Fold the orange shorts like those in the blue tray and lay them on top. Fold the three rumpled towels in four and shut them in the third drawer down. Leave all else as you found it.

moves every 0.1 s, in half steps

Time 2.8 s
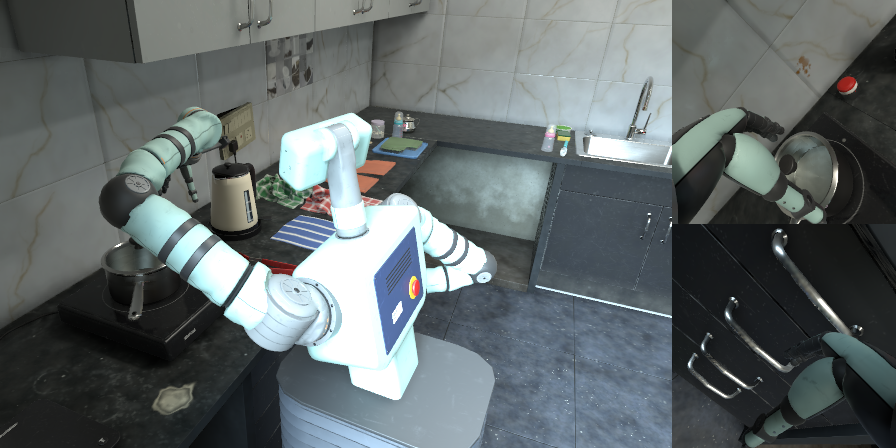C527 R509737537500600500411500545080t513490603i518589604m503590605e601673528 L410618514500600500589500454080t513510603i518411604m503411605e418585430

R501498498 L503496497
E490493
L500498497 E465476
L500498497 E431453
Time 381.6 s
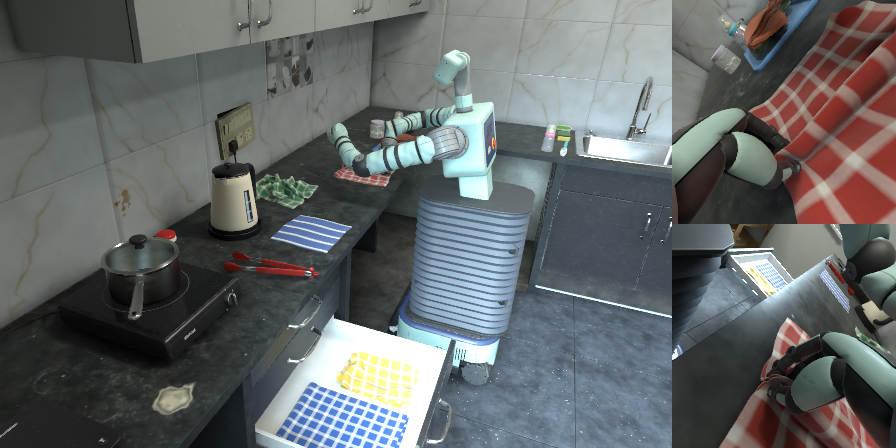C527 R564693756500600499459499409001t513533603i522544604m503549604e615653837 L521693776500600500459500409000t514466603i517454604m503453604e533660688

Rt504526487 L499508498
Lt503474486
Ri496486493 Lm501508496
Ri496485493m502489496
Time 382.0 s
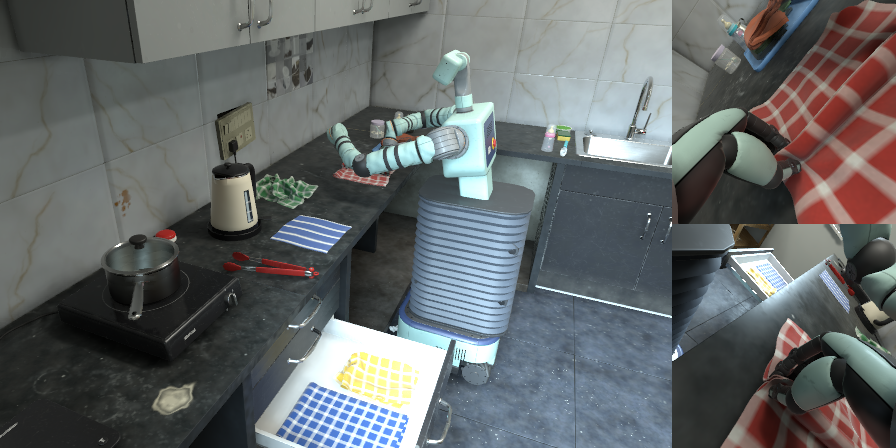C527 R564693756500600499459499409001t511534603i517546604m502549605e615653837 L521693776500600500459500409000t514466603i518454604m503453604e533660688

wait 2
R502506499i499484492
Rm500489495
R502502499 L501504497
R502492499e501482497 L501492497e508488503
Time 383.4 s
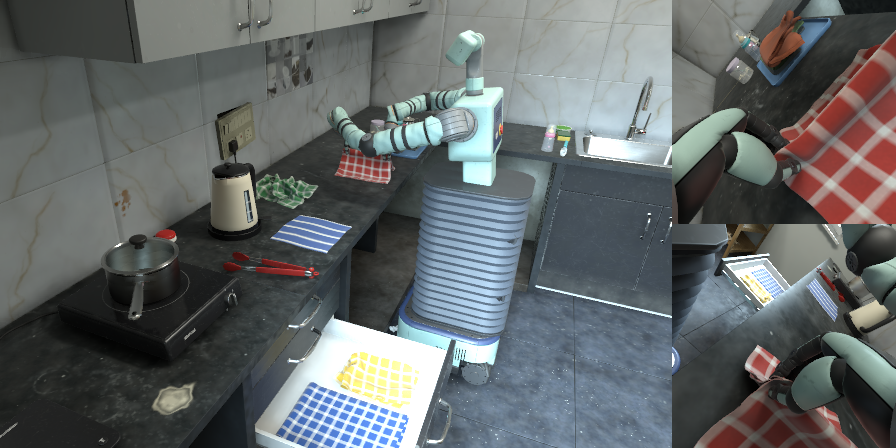C527 R564675757499600500459499409001t511534603i518545604m504549605e619629834 L520675776499600500459500409000t514466603i517454605m503454604e540639690

R501460497e507458490 L503460497e518454511
R502462499e507458490 L501462497e519452513
R504460498e507458490 L502460499e520452515
R502460499e507458490 L502460499e517452514
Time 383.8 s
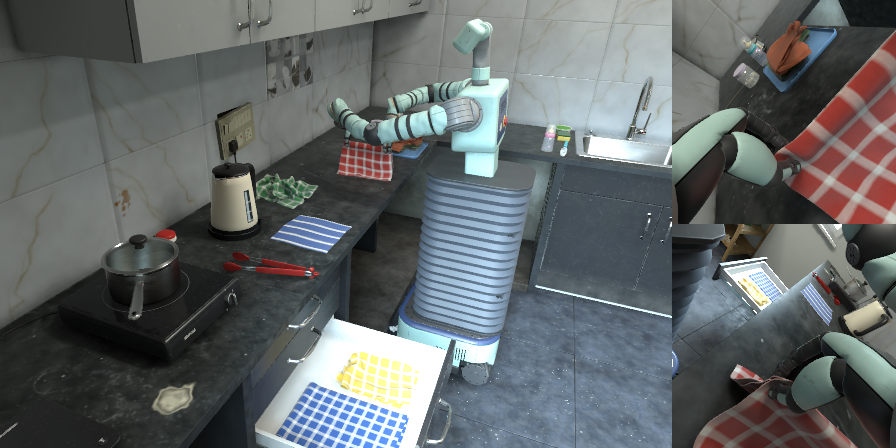C527 R564666756499600500459499409001t511534603i518545604m504549605e620619833 L521666776499600500459500409000t514466603i517454605m503454604e544629692

R501460497e505460491 L501460497e517452514
R501460497e505460491 L501460497e517454514
R501460497e505458491 L503460497e517452514
R501458497e503456492 L504458498e518450516
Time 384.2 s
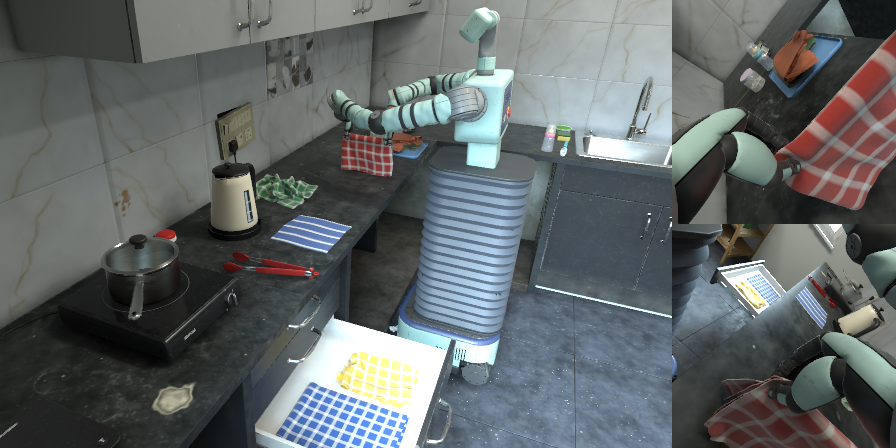C527 R564658756499600500459499409001t511534603i518545604m504549605e622609831 L521658776499600500459500409000t514466603i517454605m503454604e547619694

R502458499e503456492 L501458497e519450518
R504466498501500497500e505464491 L503466497e520452520
R502476499e503474492 L503478497499500498500e517460519
R501488497500500500500e502488495 Le512480517
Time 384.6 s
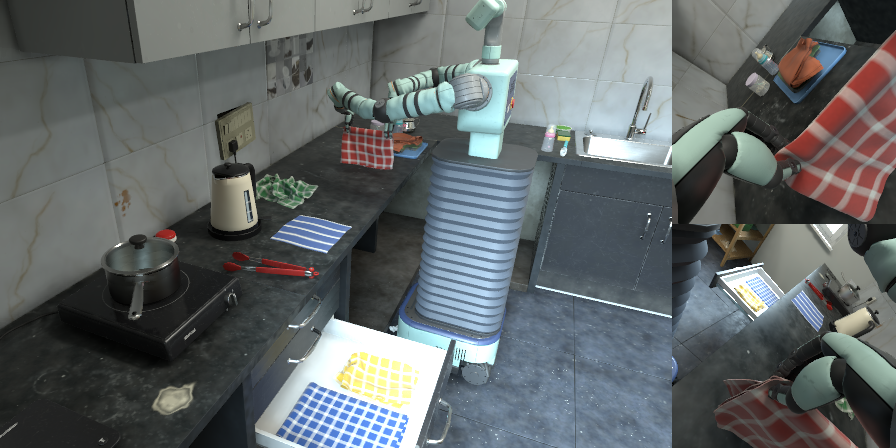C527 R564651757500600500459500409001t511534603i518545604m504549605e623601829 L521651776500600500459500409000t514466603i517454605m503454604e551609697

R501498497
hold
hold
hold
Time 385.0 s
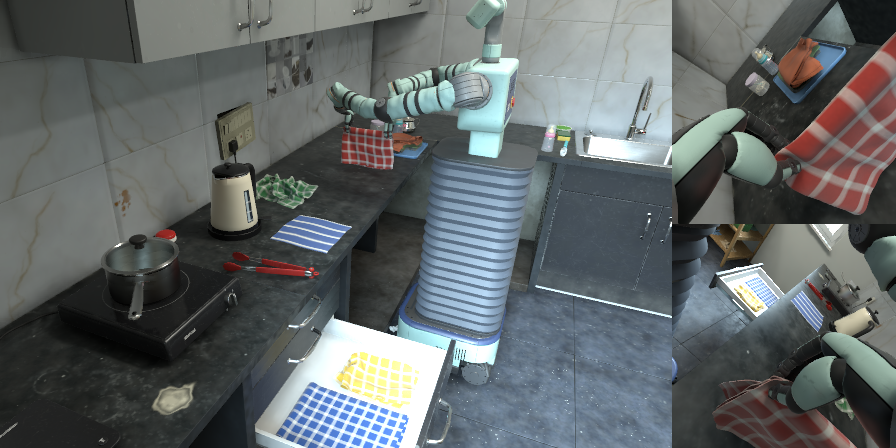C527 R564651757500600500459500409001t511534603i518545604m504549605e623601829 L520651776500600500459500409000t514466603i517454605m503454604e552609698

hold
hold
hold
hold
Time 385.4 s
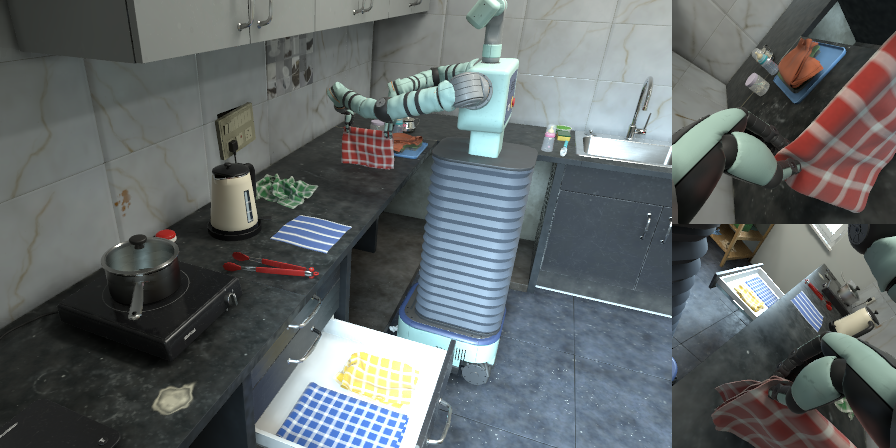C527 R564651757500600500459500409001t511534603i518545604m504549605e623601829 L521651776500600500459500409000t514466603i517454605m503454604e552609698

hold
hold
hold
hold
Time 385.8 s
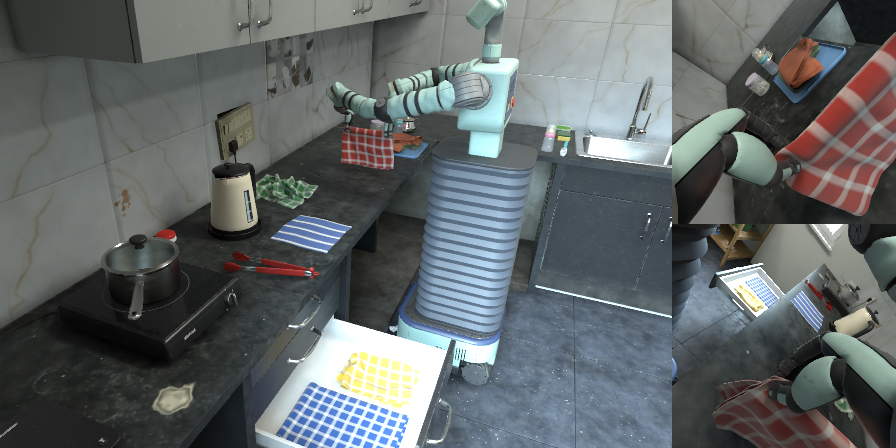C527 R564651757500600500459500409001t511534603i518545604m504549605e623601829 L520651776500600500459500409000t514466603i517454605m503454604e552609698

hold
hold
hold
hold
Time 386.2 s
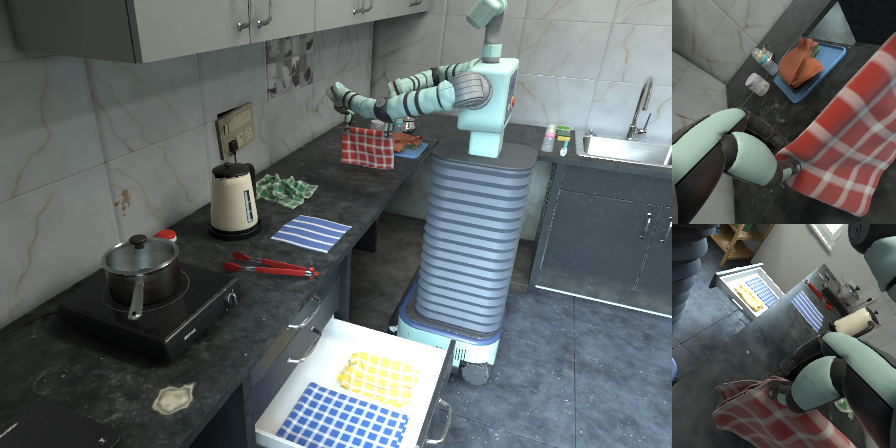C527 R564651757500600500459500409001t511534603i518545604m504549605e623601829 L520651776500600500459500409000t514466603i517454605m503454604e552609698

hold
hold
hold
hold
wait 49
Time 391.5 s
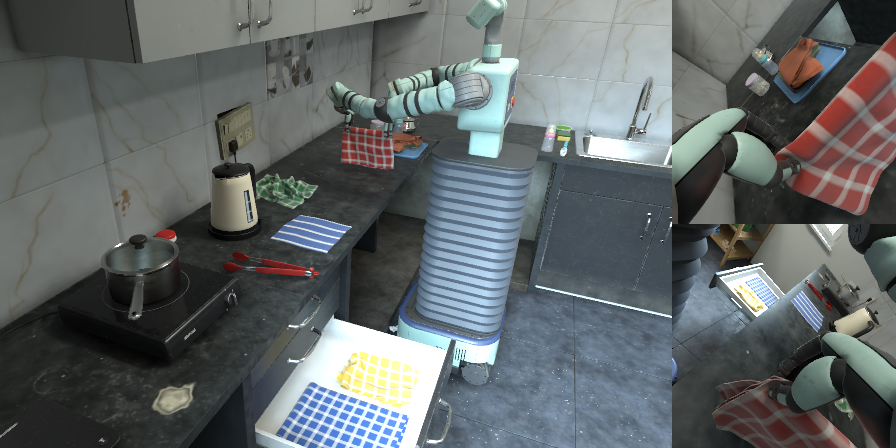C527 R564651757500600500459500409001t511534603i518545604m504549605e623601829 L520651776500600500459500409000t514466603i517454605m503454604e552609698

B498501500
B494505500
B488510500
B481515500
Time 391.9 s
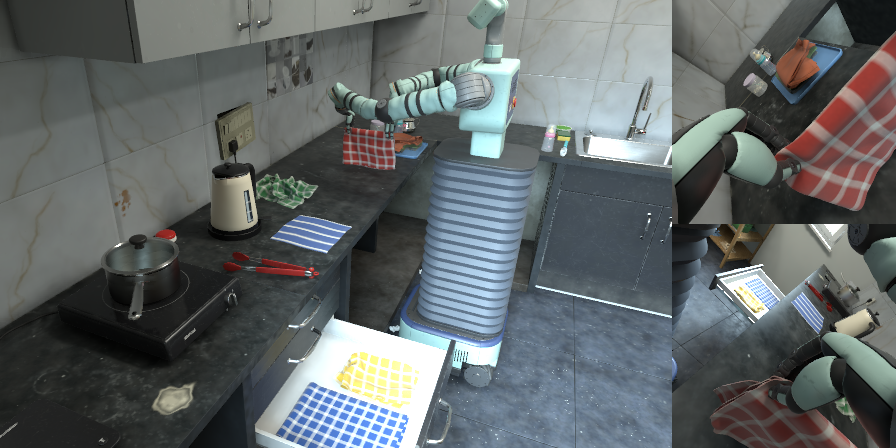C527 R566651753500600499459500409001t511534603i518545604m504549605e625601826 L522652773500600500459500409000t514466603i517454605m503454604e553609694

L506492489 B475519499
B469524499
B464528500
B460531500
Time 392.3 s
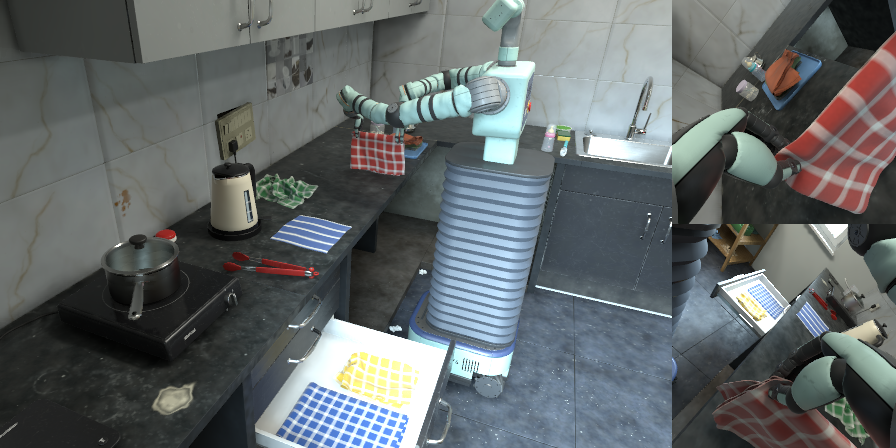C527 R575651736500600500459500409001t511534603i518545604m504549605e633601811 L531651755500600500459500409000t514466603i517454605m503454604e561609679

B456535499
B452538499
B450539499
B448541499
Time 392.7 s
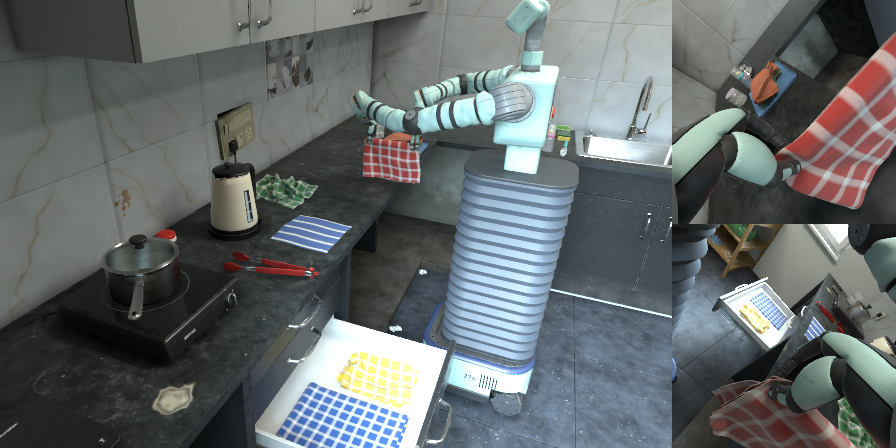C527 R587651712500600500459500409001t511534603i518545604m504549605e645601787 L544651731500600500458500409000t514466603i517454605m503454604e573609656

B446542500
B445543500
B446542499
B447542499
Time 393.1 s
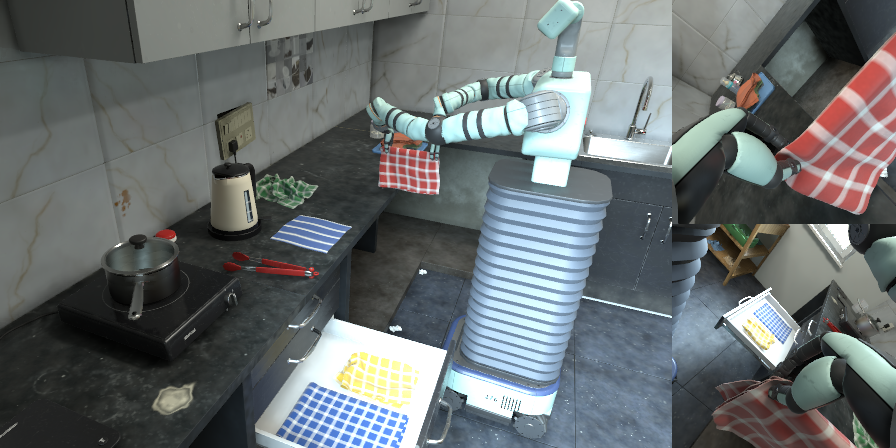C527 R601651684500600500459500409001t511534603i518545604m504549605e659601760 L558651704500600500458500409000t514466603i517454605m503454604e587609629

B448541499
B450539499
B454536500
B458533500
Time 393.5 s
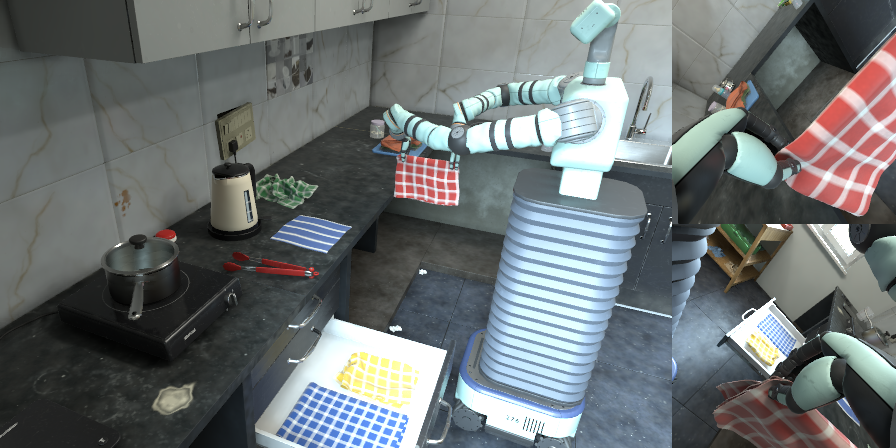C527 R614651659500600500458500409001t511534603i518545604m504549605e672601735 L570651679500600500458500409000t514466603i517454605m503454604e600608604

B462530499
B467526499
B472522500
B477517500
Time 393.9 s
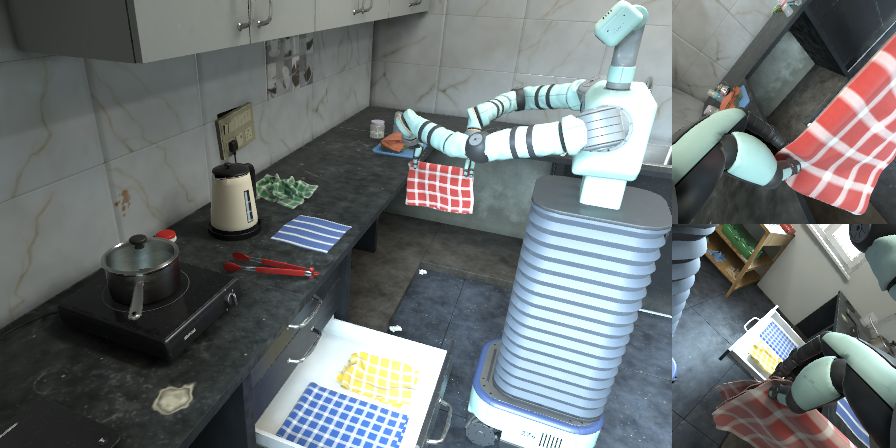C527 R622651643500600500458500409001t511534603i518545604m504549605e680601717 L578651663500600500458500409000t514466603i517454605m503454604e608608587

B483513500
B490508500
B496503500
B500505500
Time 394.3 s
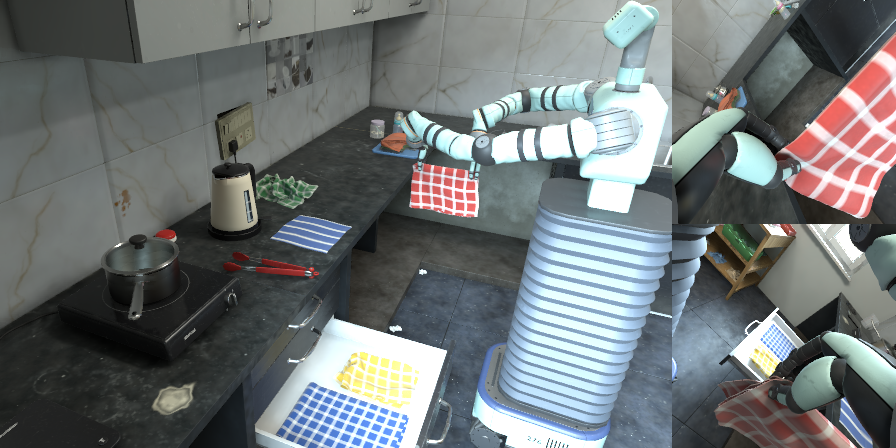C527 R624651639500600500458500409001t511534603i518545604m504549605e683601712 L580651659500600500458500409000t514466603i517454605m503454604e611608581

B501512500
B502520499
B502529499
B502537500
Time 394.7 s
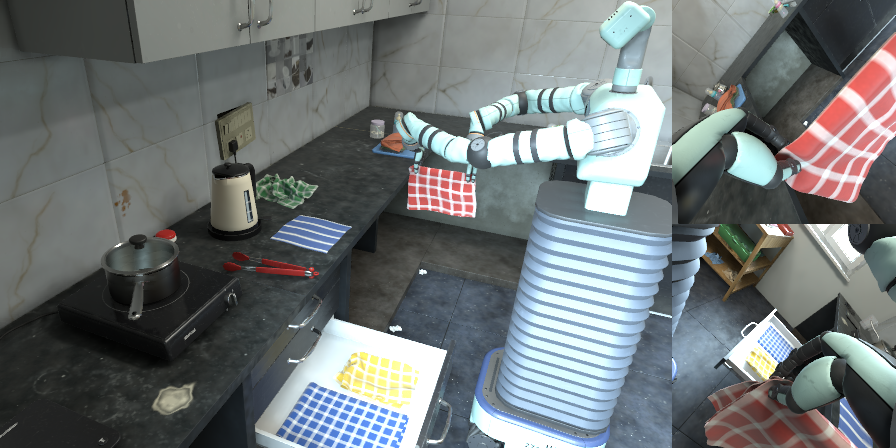C527 R619651631500600499458500409001t511534603i518545604m504549605e679601704 L575651651500600500458500409000t514466603i517454605m503454604e606609573

B502544500
B503550499
B503556499
B503561499
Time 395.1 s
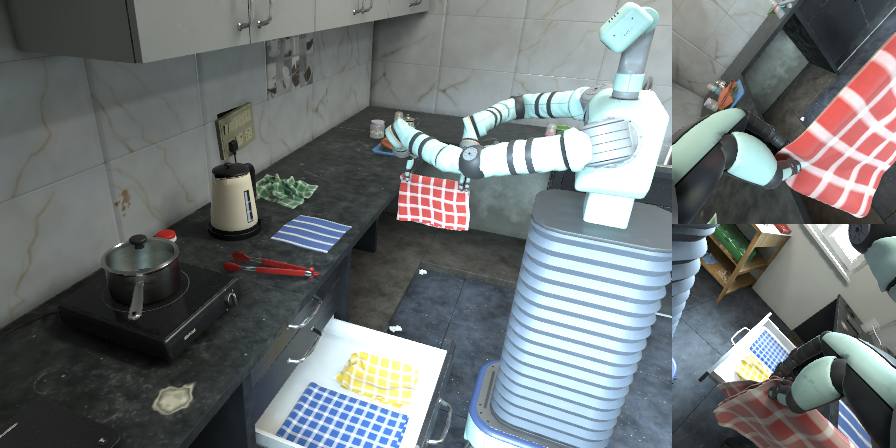C527 R608651610500600500458500409001t511534603i518545604m504549605e669601685 L564651630500600500457500409000t514466603i517454605m503454604e596608554

B503564499
B504566499
B504568499
B503569499
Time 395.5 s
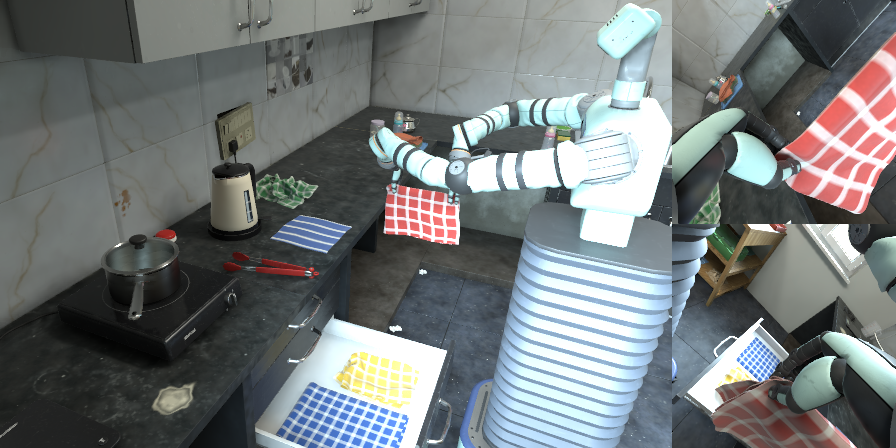C527 R593651584500600500458500409001t511534603i518545604m504549605e655601659 L550651604500600500457500410000t514466603i517454605m503454604e582609529

B503567499
R504496498 B504565499
B503562500
B503557500
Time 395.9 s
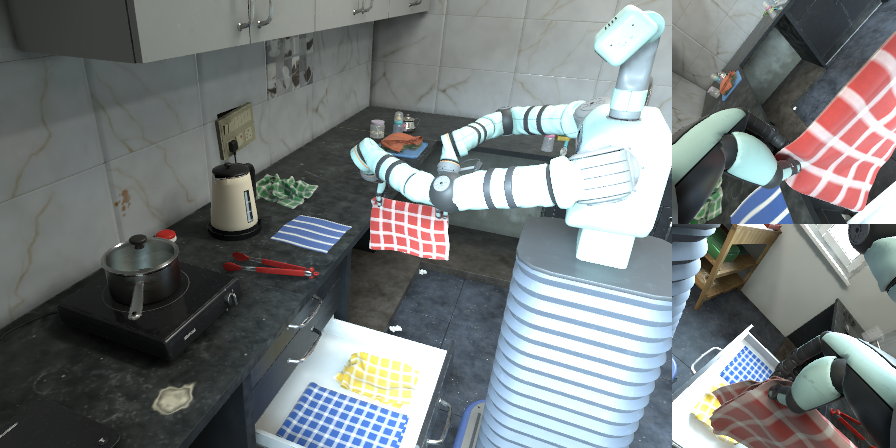C527 R579651559500600500457500410001t511534603i518545604m504549605e641601634 L536651579500600500457500410000t514466603i517454605m503454604e568608503

B503552499
B502547499
B502540499
B502532500
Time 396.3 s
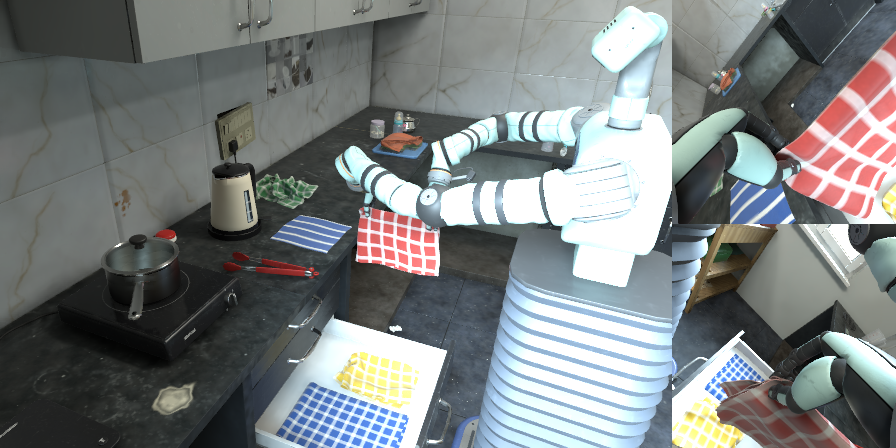C527 R570651541500600500457500410001t511534603i518545604m504549605e631601615 L526651562500600500457500410000t514466603i517454605m503454604e557609485

B501524500
B501515500
B501507500
hold
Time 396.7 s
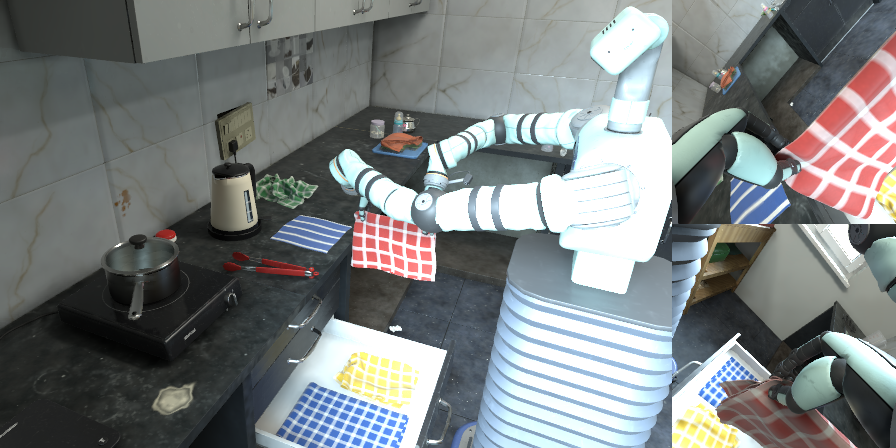C527 R567651537500600500457500410001t511534603i518545604m504549605e628601609 L523651557500600500457500410000t514466603i517454605m503454604e554608479

hold
hold
hold
hold
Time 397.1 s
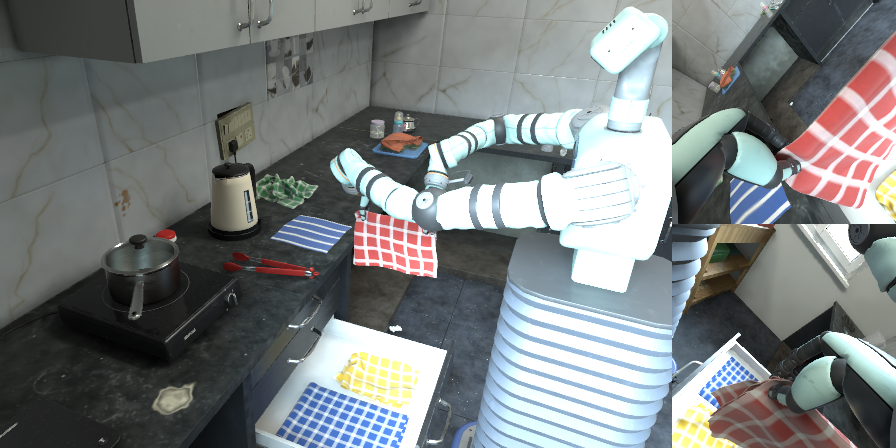C527 R567651537500600500457500410001t511534603i518545604m504549605e627601609 L524651558500600500457500410000t514466603i517454605m503454604e554608479

hold
hold
hold
hold
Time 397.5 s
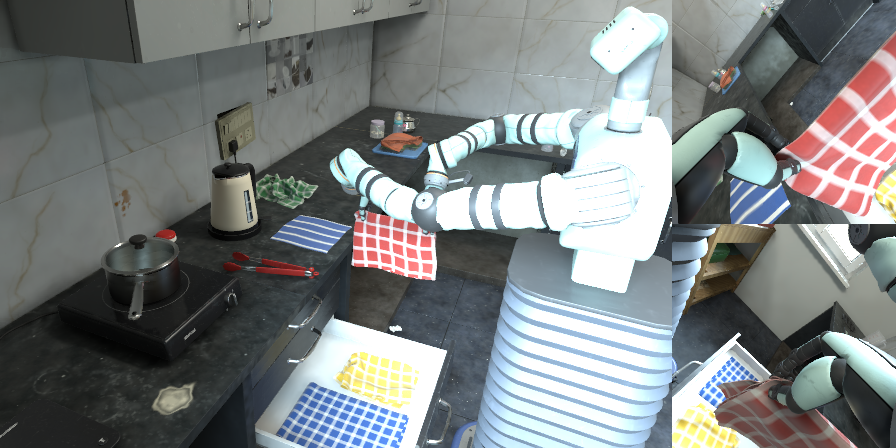C527 R567651537500600500457500410001t511534603i518545604m504549605e627601609 L524651557500600500457500410000t514466603i517454605m503454604e554608479

hold
hold
hold
hold
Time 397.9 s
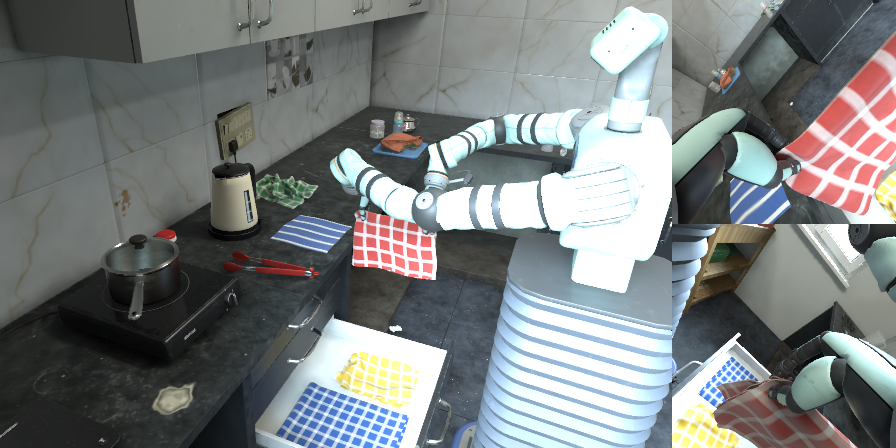C527 R567651537500600500457500410001t511534603i518545604m504549605e627601609 L524651557500600500457500410000t514466603i517454605m503454604e554608479

hold
hold
hold
hold
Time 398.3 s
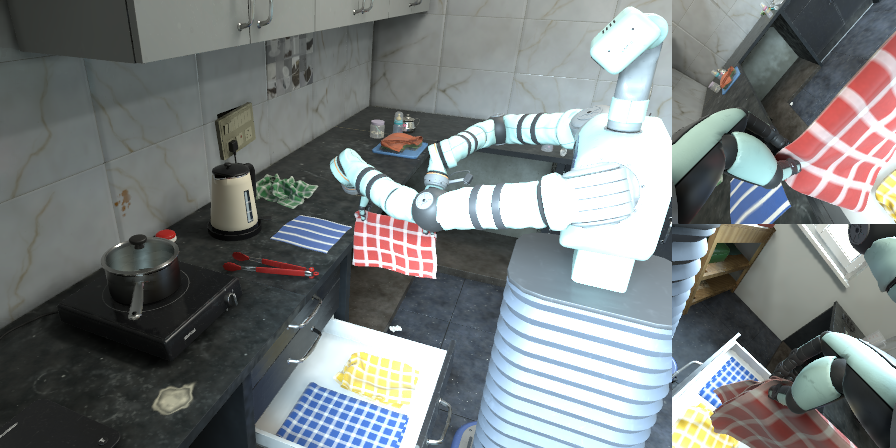C527 R567651537500600500457500410001t511534603i518545604m504549605e627601609 L524651558500600500457500410000t514466603i517454605m503454604e554608479

hold
hold
hold
hold
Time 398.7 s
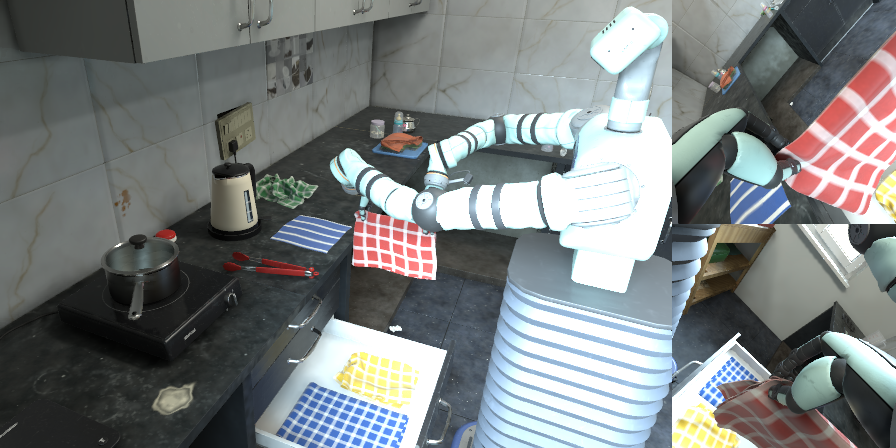C527 R567651537500600500457500410001t511534603i518545604m504549605e627601609 L524651558500600500457500410000t514466603i517454605m503454604e554608479

hold
hold
hold
hold
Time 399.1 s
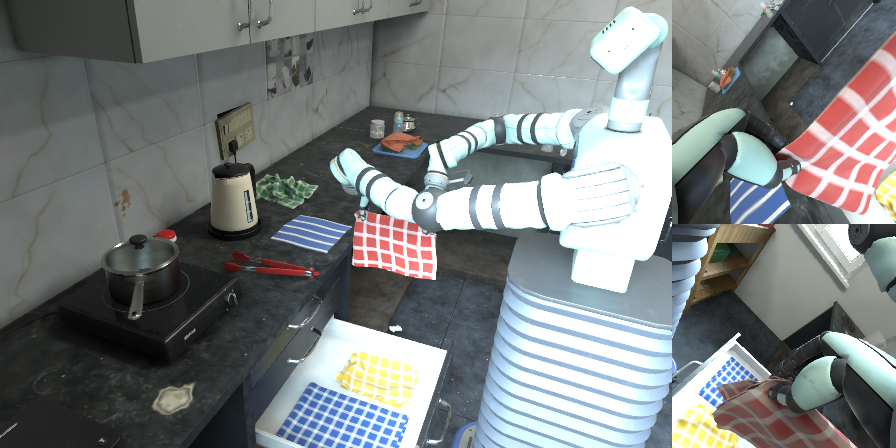C527 R567651537500600500457500410001t511534603i518545604m504549605e627601609 L524651558500600500457500410000t514466603i517454605m503454604e554608479

hold
hold
hold
hold
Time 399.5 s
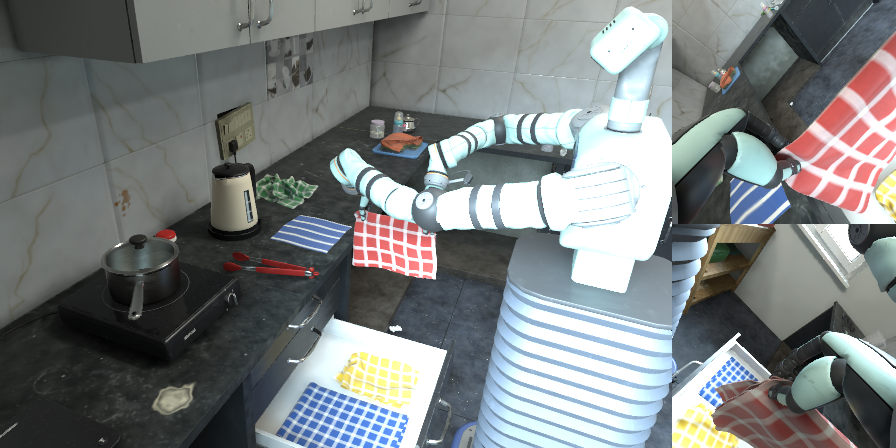C527 R567651537500600500457500410001t511534603i518545604m504549605e627601609 L524651558500600500457500410000t514466603i517454605m503454604e554608479

hold
hold
hold
hold
hold
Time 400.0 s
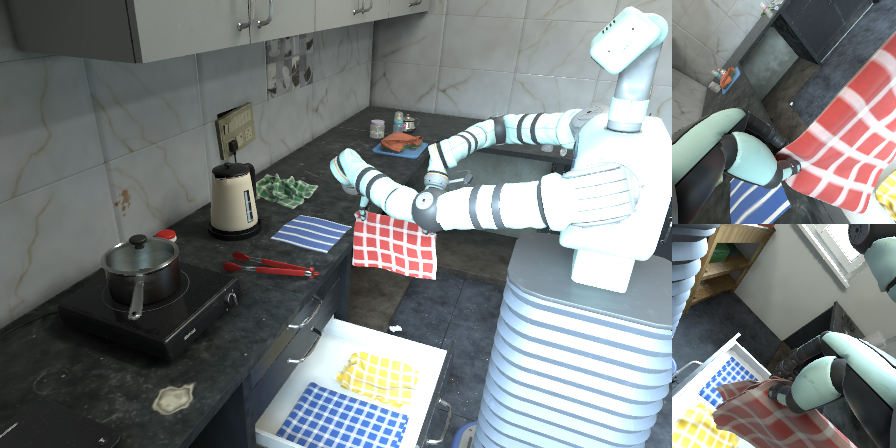C527 R567651537500600500457500410001t511534603i518545604m504549605e627601609 L524651558500600500457500410000t514466603i517454605m503454604e554608479

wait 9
R501502497 L503502496
R501512497e497514499 L503510496e500516504
R502520499e496524502 L503520496e499530503
R502526499e495534504 L501528497e495540503
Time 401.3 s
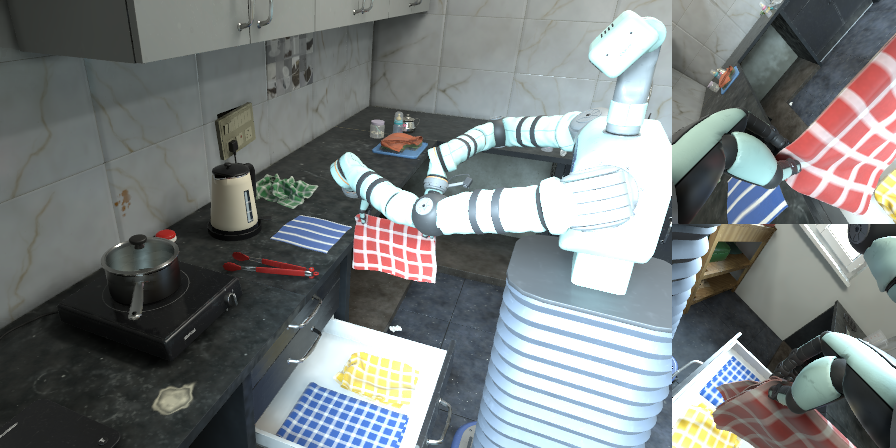C527 R567654537500600500457500410001t511534603i518545604m504549605e627604609 L524654557500600500457500410000t514466603i517454605m503454604e554612479

R501532497e494538505 L499532498e494546501
R501540497e491544504 L501540497e494552501
R501546497e493548503 L503546496e494552501
R502542499e493544503 L503542496e494548501
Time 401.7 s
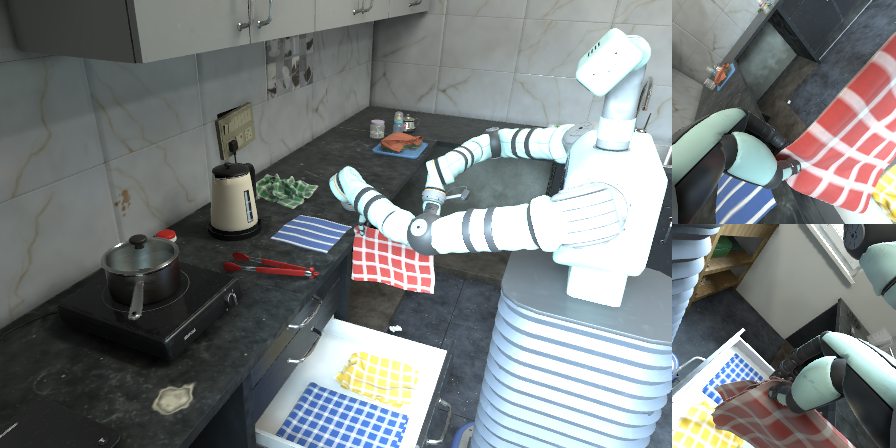C527 R567664537500600500457500410001t511534603i518545604m504549605e626613610 L524664557500600500457500410000t514466603i517454605m503454604e552624478

R504534498499500498500e492538506 L504534498499500498500e492544502
R503532496e490540507 L504532498e489548501
R501538497e490546507 L501538497e488554499
R500540500e490546507 L499540498e489554496
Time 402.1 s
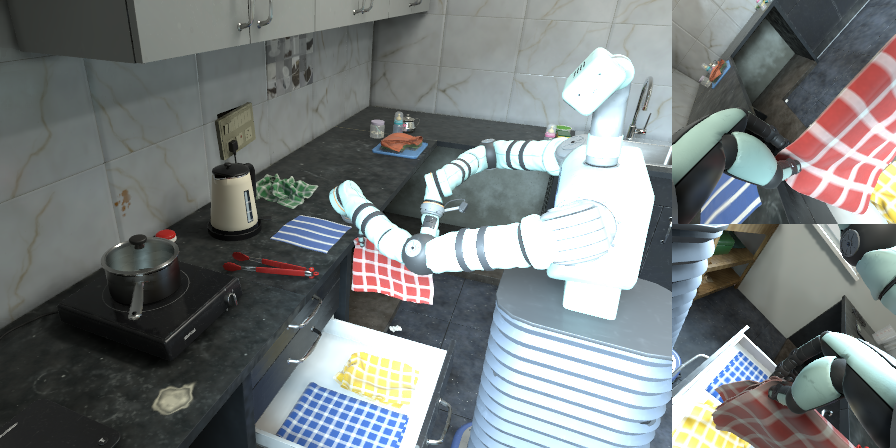C527 R567673537501600499457500410001t511534603i518545604m504549605e624623612 L524674557501600499457500410000t514466603i517454605m503454604e550636477

R501540497e490546507 L501540497e488554497
R503540496e490546507 L503540496e488554497
R504536498e490544507 L504536498e488552499
R502534499e488542508 L502534499e487550500
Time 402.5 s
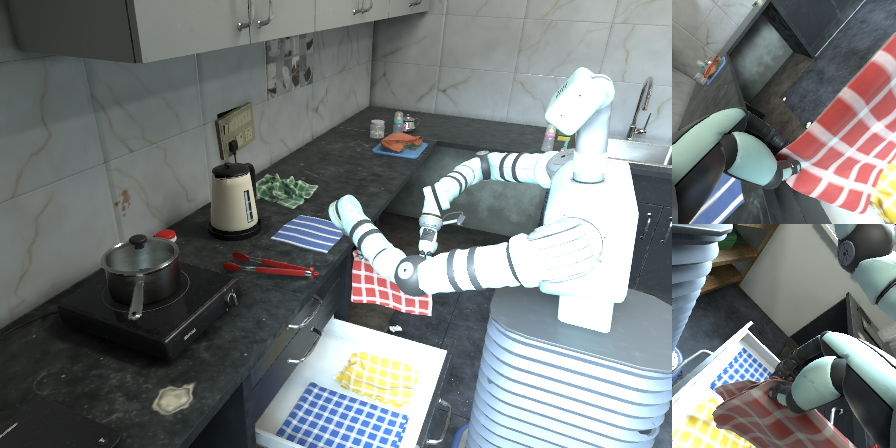C527 R567682537501600499457500410001t511534603i518545604m504549605e623633613 L524683557501600499457500410000t514466603i517454605m503454604e547649476

R501538497e488544508 L501538497e486552498
R501538497e488546508 L501538497e486552498
R501538497e488546508 L501538497e486552498
R501538497e486546509 L501536497e484552499
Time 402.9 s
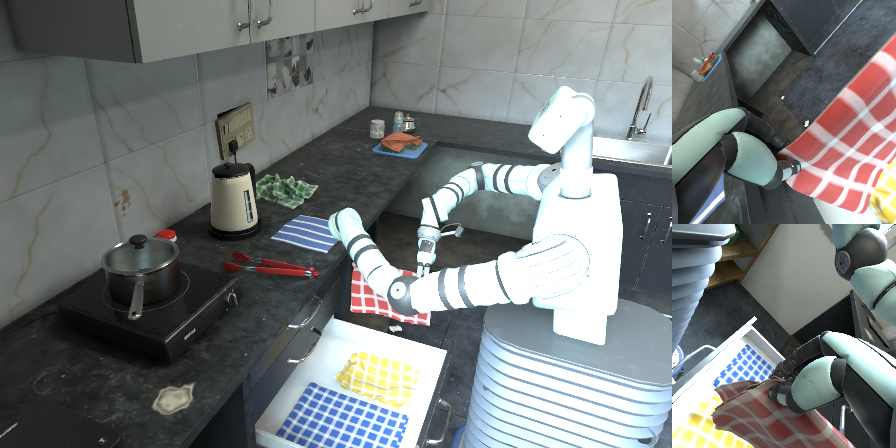C527 R567692537501600499457500410001t511534603i518545604m504549605e620643615 L524693557501600499457500410000t514466603i517454605m503454604e544661474

R502536499e486544509 L502534499e483552497
R502536499e486546509 L502536499e481552498
R502538499e486548509 L501540497e481554498
R503540496499500498500e485550510 L501540497e481554498
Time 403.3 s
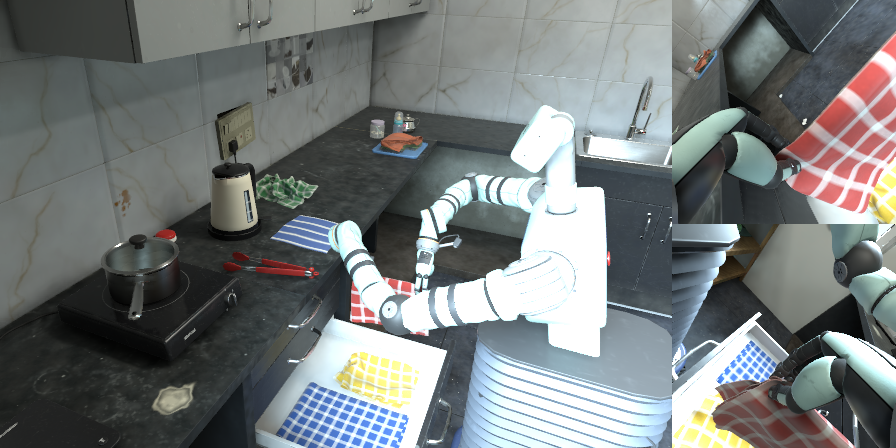C527 R567701537501600499457500410001t511534603i518545604m504549605e617653618 L524702557501600499457500410000t514466603i517454605m503454604e540673473

R501538497e485548510 L501538497e479552499
R501536497e485546510 L502536499e479552499
R502536499e483546510 L502534499e479550499
R504536498e483548510 L501534497e477550498
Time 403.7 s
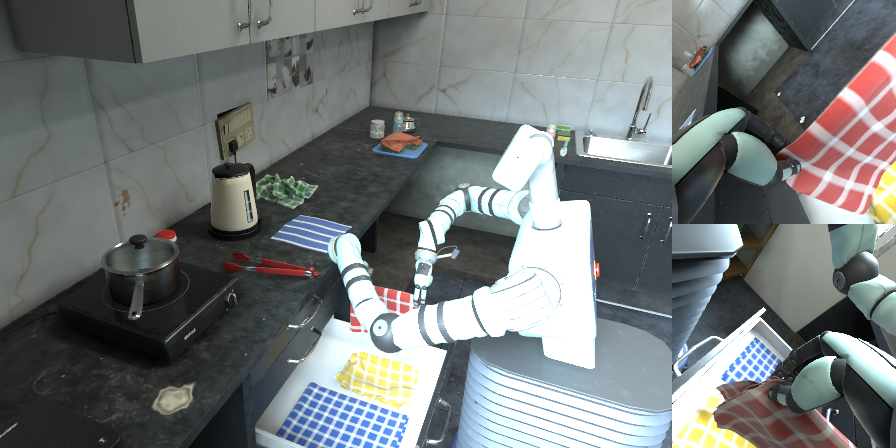C527 R567710537502600499457500410001t511534603i518545604m504549605e614663620 L524711557501600499457500410000t514466603i517454605m503454604e535685472

R503536496e483548510 L503536496e477550498
R501534497e480546509 L501534497e475548499
R502534499e481548511 L502532499e473546499
R502534499501500502500e478548510 L502534499e472546498
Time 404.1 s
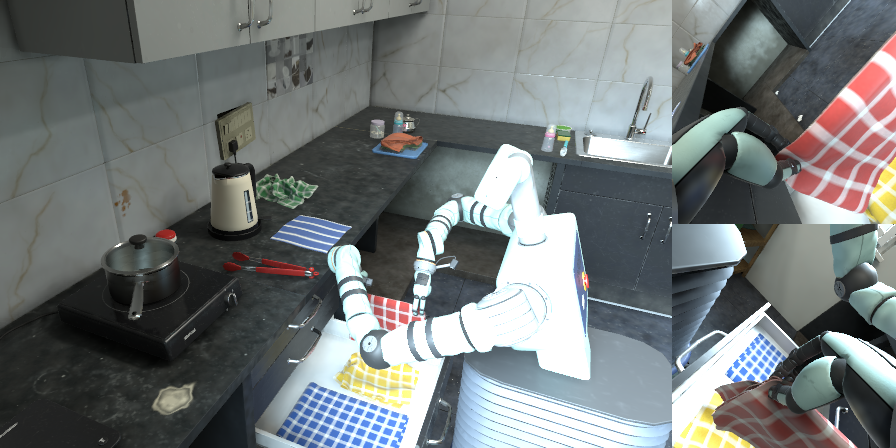C527 R567718537502600499457500410001t511534603i518545604m504549605e610674623 L524719557501600499457500410000t514466603i517454605m503454604e529696471

R501532497e477544511 L502528499e471544499
R503524496e477540511 L501520497e468538498
R504514498e482528509 L501512497e472524498
R502506499e491514504 L502504499501500502500e483508497
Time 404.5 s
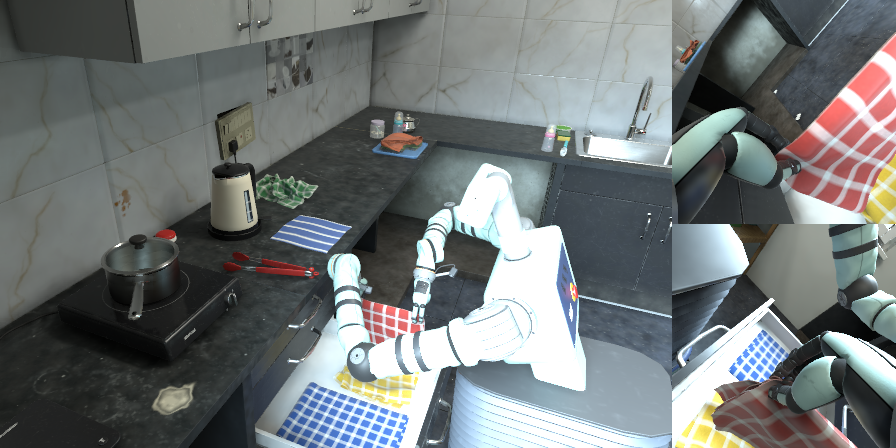C527 R567724537501600499457500410001t511534603i518545604m504549605e605682625 L524725557501600499457500410000t514466603i517454605m503454604e522704470

R504498498e497502499 L504496498e495496498
Le500496500
R501500497500500500500
R499502498
